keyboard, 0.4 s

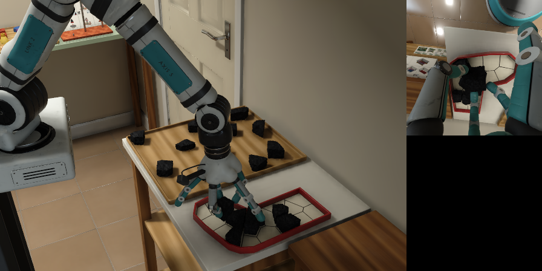R 28 748 894, 8 100 -2, 38 -1 92, 51, tips 0 -32 147, 106 -35 135, 20 28 146, -20 27 147, -106 -34 135. Base. Camera 849, -2 52 85, 100 3 0

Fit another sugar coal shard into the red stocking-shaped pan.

> s2 x4
